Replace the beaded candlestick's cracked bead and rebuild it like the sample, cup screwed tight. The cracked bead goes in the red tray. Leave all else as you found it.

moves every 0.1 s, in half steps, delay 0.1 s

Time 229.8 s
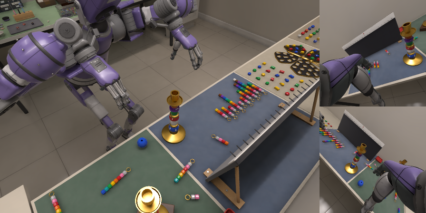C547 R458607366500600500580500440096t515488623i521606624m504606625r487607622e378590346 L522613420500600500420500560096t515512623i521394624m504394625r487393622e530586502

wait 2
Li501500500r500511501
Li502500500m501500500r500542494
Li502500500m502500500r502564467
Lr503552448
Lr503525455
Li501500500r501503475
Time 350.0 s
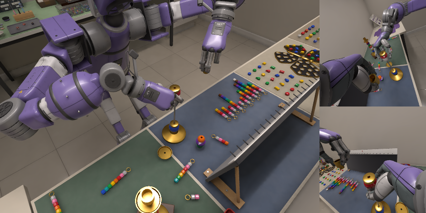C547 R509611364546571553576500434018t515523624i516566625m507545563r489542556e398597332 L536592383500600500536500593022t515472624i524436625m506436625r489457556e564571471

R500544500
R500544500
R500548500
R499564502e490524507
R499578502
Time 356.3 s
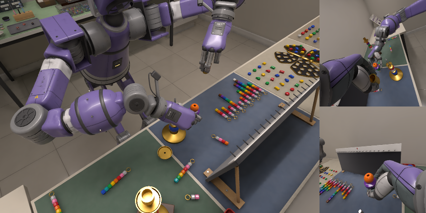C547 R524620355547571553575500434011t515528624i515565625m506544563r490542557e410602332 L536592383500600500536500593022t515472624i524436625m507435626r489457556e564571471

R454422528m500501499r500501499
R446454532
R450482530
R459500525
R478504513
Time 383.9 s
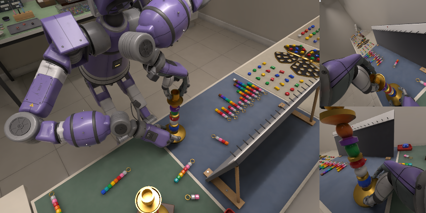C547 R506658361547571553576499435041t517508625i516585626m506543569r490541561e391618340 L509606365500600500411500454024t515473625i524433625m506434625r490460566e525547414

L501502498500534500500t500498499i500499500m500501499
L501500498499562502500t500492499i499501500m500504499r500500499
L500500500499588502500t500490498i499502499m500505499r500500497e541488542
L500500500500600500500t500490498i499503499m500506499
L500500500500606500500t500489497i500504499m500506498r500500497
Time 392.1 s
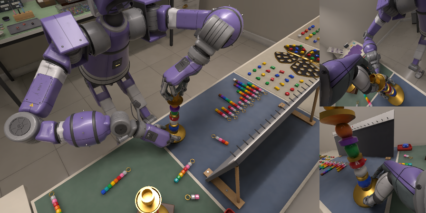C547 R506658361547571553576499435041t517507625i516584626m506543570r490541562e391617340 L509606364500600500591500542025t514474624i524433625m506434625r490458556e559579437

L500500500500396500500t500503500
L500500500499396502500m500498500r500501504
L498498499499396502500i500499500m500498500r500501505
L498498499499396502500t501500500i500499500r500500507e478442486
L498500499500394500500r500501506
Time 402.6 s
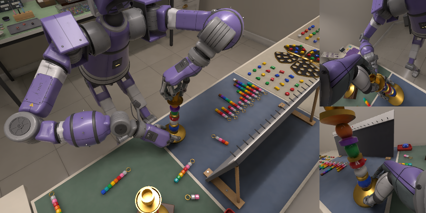C547 R506658361547570553576499435041t517508625i516584626m506544568r490542560e391617340 L509607365500600500593500538024t515474625i524435625m506435625r490458556e559578438

L500500500500394500500t501502500i500497500m500498500
L500500500499394502500t500503500i500496500m500496500e506448549
L500500500499396502500m500496500r500500502
L500500500500398503500r500501505
L498500499500398500500t499501500i500499500r500502506
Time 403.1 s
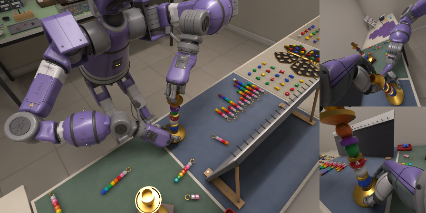C547 R506658361547571553576499435041t517508625i516584626m506544568r490542560e391617340 L510607365501600500523500597032t516477624i524430625m506430625r490458557e560565448

L498498499500394500500r500502506e462440457
L500498497500390500500r500500505
L501500498500390500500r500500504e441446429
L501500498500390500500
L501500498500390500500e427464424
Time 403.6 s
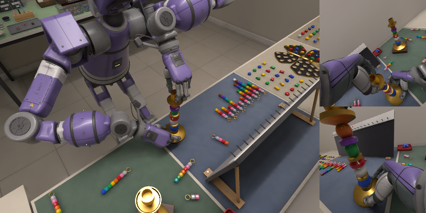C547 R506658361547571553576499435041t517508625i516584626m506544568r490542560e391617340 L510607365500600500432500573033t515477624i524429625m506429625r490460565e547551432

L498502499501390498500
L498500499503388500500
L498502499502392501500e437496441
L500502500503398500500e436486455
L499500502501408498500e442484467
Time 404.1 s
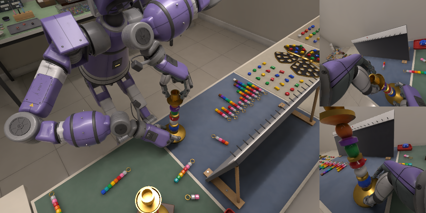C547 R506658361547571553576499435041t517508625i516584626m506544568r490542560e391617340 L510607365500600500402500482033t515477624i524429625m506429625r490460566e529547416

L500500500500438500500
L500500500500476500500
hold
hold
L501500498500504500500t500498500i500502500m500502500
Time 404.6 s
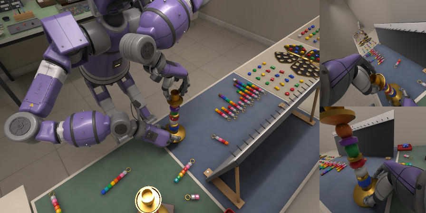C547 R506658361547571553576499435041t517508625i516584626m506544568r490542560e391617339 L509607365500600500414500448033t515477624i524429625m506429625r490460566e525547413

L501500498500508500500t500495500i500505500m500505500
L500500500500510500500t500495500m500505500e499492504
L500500500500510500500t500495500i499505500m500505500
L501500498500510500500t499500500i499505500m500505500
L501502498500514500500t500501500i500501500m500506500
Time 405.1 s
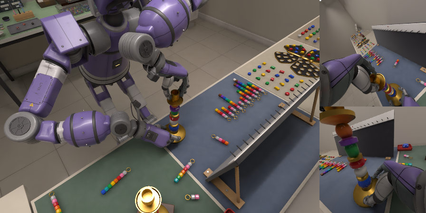C547 R506658361547571553576499435041t517508625i516584626m506544568r490542560e391617340 L509607365500600500411500455025t515474625i524434626m506435626r490460566e525546414

L500502500500540500500t500495499i500502499m500502499
L498500499499568502500t501489497i500503498m500502498r500499498
L500500497499590502500t501486496i499506498m500503497r500500497e541488545
L501500498500602500500t500488497m500504498
L500500500500608500500m500505498r500500497
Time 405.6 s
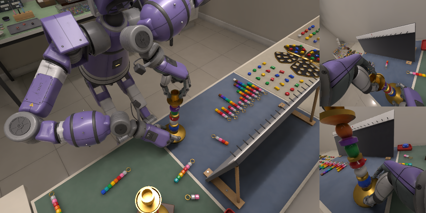C547 R506658361547571553576499434041t517508625i516584626m506544568r490542560e391618339 L509607365500600500400500509022t515472624i524435625m506436625r490460564e534544424

L500500500500606500500r500500497e582540560
Rt499505500i500494500m500500499 L500500500500608500500t501490498
Ri500495500r500500499 L501500498500608500500r500500497
Rt499504500i500496500 L500500500500610500500e564552575
L500500500502606501500
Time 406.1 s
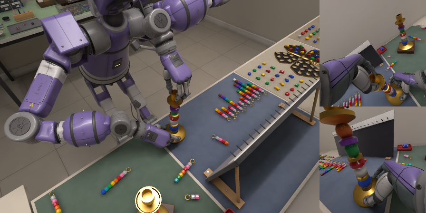C547 R506658361547571553575499434041t517508625i516584626m506544567r490542560e391617340 L510607365501600500454500589022t515472624i524435625m506436625r490460559e554556441

Rt498503500i499497500 L500500500502604501500r500499498
L500500500499602502500e529552531
Rm500500501r500500501 L498500499499600502500
Rt498502500i499498500 L498500499500600500500r500499499e513570482
L500500500498602499500
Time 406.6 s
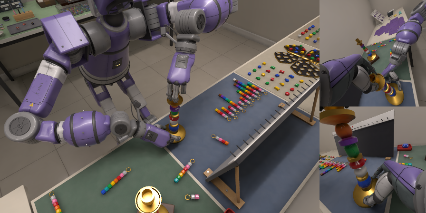C547 R506658361547571553576499434041t517508625i516584626m506544567r490542560e391617339 L510607365500600500544500590022t515472624i524435625m506436625r490459557e561571447

L500500500500606500500
L500500500500604500500r499499499
L500500500500596500500e471516431
Rt498503500i499497500 L499500502498564499500
L499500502498530499500
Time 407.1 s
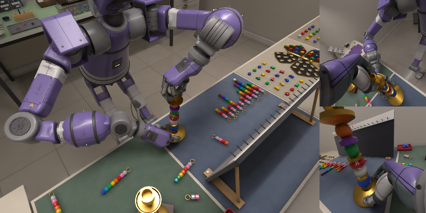C547 R506658361547571553576499435041t517508625i516583626m506544568r490542560e391617340 L510607365499600500597501523021t516472624i524435625m506436625r489457556e557580432

hold
Rt499505499i500496499m500500499r500500499 L500500500
Rt499506499i500495499m500500498r500500498
L500500500501496498500t500495499i500503500m500502500
Rt498505500i499497500 L500500500500490500500t500501500i500499500m500499500
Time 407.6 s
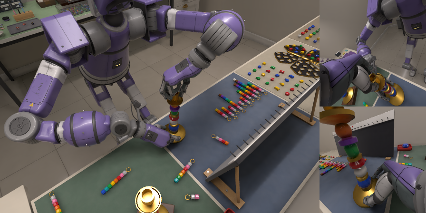C547 R506658361547571553576500435041t517508624i516584625m506544567r490542559e391617340 L509607365500600500599500516021t516472624i524435625m506436625r489457556e556580431

Rt498504500i499498500m500500501r500500501 L500500500500466500500
Rt498503500i499499500m500500502r500500502 L501500498500436500500t500501500i500498500m500498500
Rt498502500i499500500m500499503r500499503 L501500498500412500500t501502500i500498500m500498500e527478562
Rm500499503r500499503 L502500501500400500500t501503500i500497500m500497500
Rt498501500i499500500 L499500502500392500500t501504500i500497500m500496500e512448558
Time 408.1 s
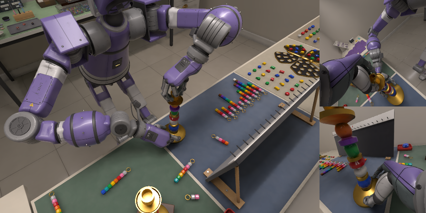C547 R506658361547571553576500435041t517508624i516584625m506544568r490541561e391617340 L510607365501600500578499563027t515475625i524433625m506433625r489457556e561576443

Rm500500502r500500502 L500500500499396502500t500502500r500501503
Ri499501500m500500502 L498498499499394502500i500498500r501502506
Rr500500502 L498498499499396502500t499500500r501503507
Rt498500500m500500502 L498500499500394500500m500499500r501502506
L500500497500392500500r500500504e458442446
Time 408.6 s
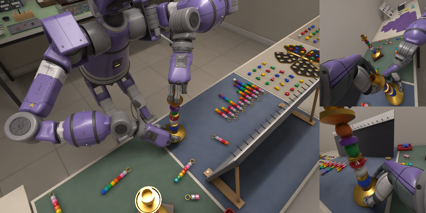C547 R506658361547571553576500435041t517508624i516584625m506543571r490541564e391618339 L509607365500600500493500600033t515478625i524429625m506430625r490460562e557562444

L501500498500392500500r500500503
L501500498500390500500e436450425
L501500498500388500500
L500500497501388498500e425470423
L498502499503388500500
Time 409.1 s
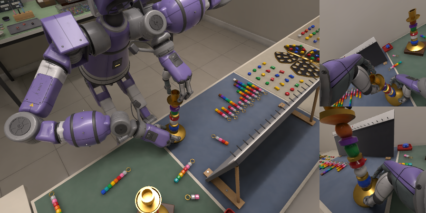C547 R506658361547571553576500435041t517508624i516585625m506543573r490541564e391618339 L510607365499600499412500548034t515478625i524429625m506429625r490460566e541550426

L499502502503392500500e433490439
L499502502503396500500e433482453
L500500500501404498500e432474465
L498500499500424500500
L501498498500462500500e478496489
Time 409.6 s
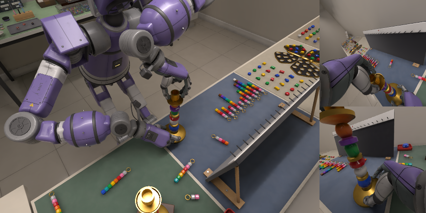C547 R506658361547571553576500435041t517508624i516585625m506543573r490541564e391617339 L509607365500600500410500457034t515478625i524429625m506429625r490460566e525546414

hold
L500500500
hold
L500500500500502500500t500494500i500505500m500505500
L501500498500506500500
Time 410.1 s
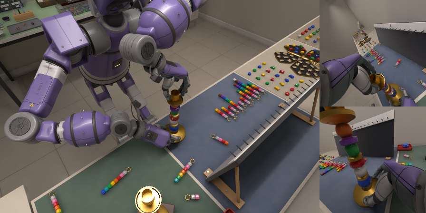C547 R506658361547571553576500435041t517508624i516585625m506543573r490541564e391618339 L509607365500600500414500448034t515477625i524429625m506429625r490460566e524546414

L501500498500508500500t500494500i500505500m500505500
L500502500500510500500t500499500i500505500m500505500
L500502500500510500500i500505500m500505500
L500500500500510500500t500496499i499502499m500501499
L500500500500516500500t501486497i499504499m500504498r500499498
